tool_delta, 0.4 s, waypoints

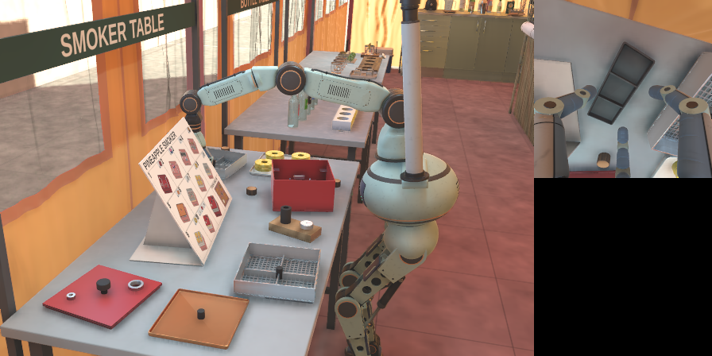R -249 724 1892, -1 100 0, 51 0 86, 84, tips 0 -50 147, 43 25 147, -43 25 147. Base. Camera 785, 1 37 93, 100 -2 0

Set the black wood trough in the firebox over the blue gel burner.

R500499542500500499506t500497500i503502500m497502500 B499500500
